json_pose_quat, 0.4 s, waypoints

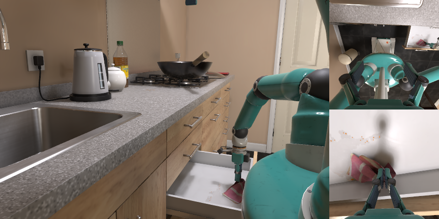R 279 -647 527, -3 5 -100, -17 -98 -4, 2. L 371 -8 1215, 0 0 -100, 0 -100 0, 96. Camera 206 532 1103, 35 -91 -21, -93 -36 0
{"right": {"position": [0.279, -0.647, 0.527], "rotation": [0.022, -0.996, 0.087, 0.016], "gripper": 0.002}, "left": {"position": [0.371, -0.008, 1.215], "rotation": [0.000, 1.000, 0.000, 0.000], "gripper": 0.096}}

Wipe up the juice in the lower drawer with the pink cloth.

{"right": {"position": [0.279, -0.683, 0.528], "rotation": [-0.006, -0.996, 0.088, -0.004], "gripper": 0.000}}
